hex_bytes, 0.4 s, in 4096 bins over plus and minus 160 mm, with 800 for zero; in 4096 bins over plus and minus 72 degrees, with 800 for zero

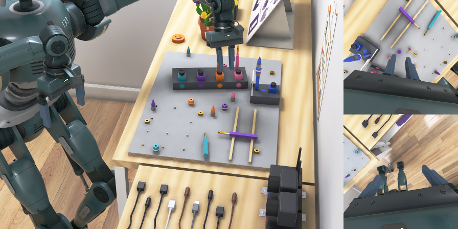R -288 878 1211, 0 100 0, -60 0 -80, 110. L 171 989 1608, 8 95 -30, -96 -1 -28, 26. Base. Camera 1967, 0 59 81, 100 1 0

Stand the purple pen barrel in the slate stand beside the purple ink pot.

8008008008008008000008C182490D79573699AC3F800800800
